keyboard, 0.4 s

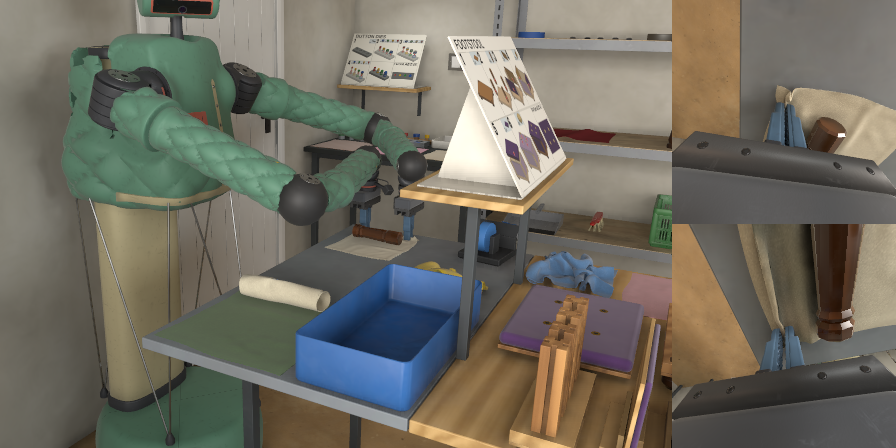R 98 571 1888, 0 100 0, -50 0 -87, 6. L 222 571 1815, 0 100 0, -50 0 -87, 2. Base. Camera 1385, 1 28 96, 100 -2 0

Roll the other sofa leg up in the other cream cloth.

R> r8 i1 x2 L> r8 s1 i1 z2
